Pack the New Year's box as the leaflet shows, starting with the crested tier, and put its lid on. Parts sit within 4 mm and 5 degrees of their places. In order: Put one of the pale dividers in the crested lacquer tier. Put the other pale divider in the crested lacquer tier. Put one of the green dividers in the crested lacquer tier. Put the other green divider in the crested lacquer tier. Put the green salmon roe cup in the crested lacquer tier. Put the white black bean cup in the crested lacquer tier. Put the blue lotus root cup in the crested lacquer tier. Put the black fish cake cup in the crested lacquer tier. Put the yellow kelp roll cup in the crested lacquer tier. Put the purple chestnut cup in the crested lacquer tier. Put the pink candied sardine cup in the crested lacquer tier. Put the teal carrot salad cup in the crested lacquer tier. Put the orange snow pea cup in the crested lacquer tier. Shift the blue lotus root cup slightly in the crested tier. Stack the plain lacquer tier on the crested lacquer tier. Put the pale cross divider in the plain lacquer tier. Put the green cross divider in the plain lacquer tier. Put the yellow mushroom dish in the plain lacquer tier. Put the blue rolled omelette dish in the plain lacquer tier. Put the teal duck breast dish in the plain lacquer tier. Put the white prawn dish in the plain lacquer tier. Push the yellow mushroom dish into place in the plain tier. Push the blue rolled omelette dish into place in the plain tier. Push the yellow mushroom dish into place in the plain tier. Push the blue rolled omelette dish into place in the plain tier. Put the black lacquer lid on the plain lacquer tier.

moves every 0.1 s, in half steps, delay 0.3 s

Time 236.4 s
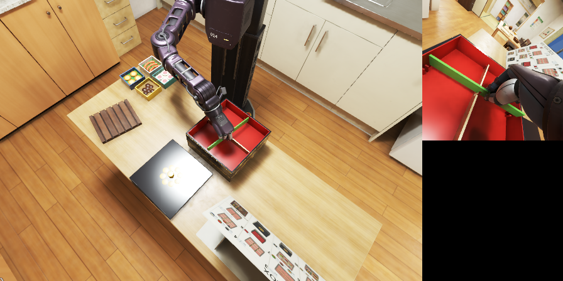C563 R518690352508600497564493423000t513531605i520543606m505544604r492535550l482535545e458646423

R502498502506500499500
R502498502506500499500
R502498502506500499500
R502498502506500499500
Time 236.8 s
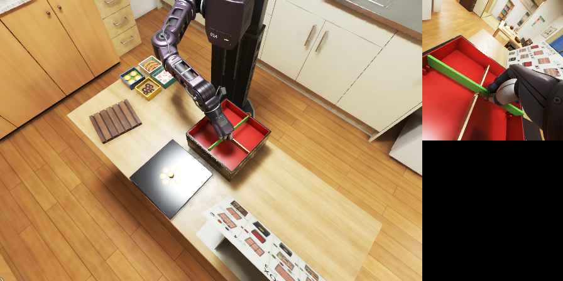C563 R518690353509600500564495424000t513531605i520543606m505545604r492535550l482535545e459647423

R505500503504498499500
R503500504502494500500
R503502504500492500500
R502502502498490500500
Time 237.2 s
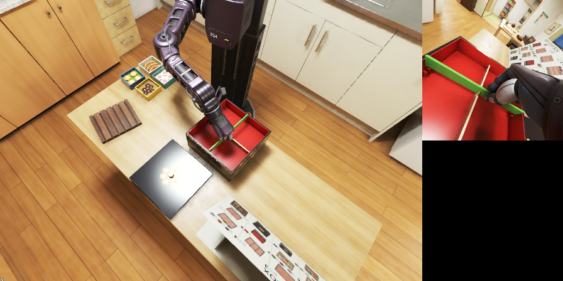C563 R518690353510599504564497424000t513531605i520543606m505545605r492535550l482535545e461647423

R502502502498490500500
R500500502
hold
hold
